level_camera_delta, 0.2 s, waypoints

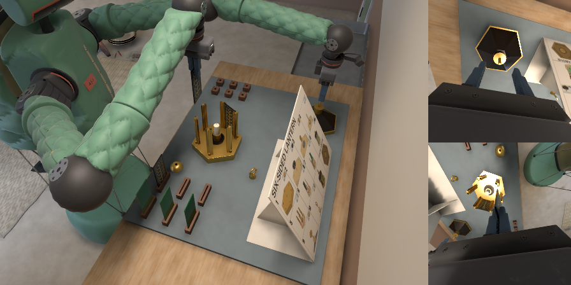R -76 597 802, 0 100 0, -93 0 36, 3. L 358 756 889, 0 100 0, -36 0 -93, 58. Base. Camera 918, -3 75 66, 100 3 0

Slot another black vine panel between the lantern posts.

R499519502500500500497 L500500499 B500500500
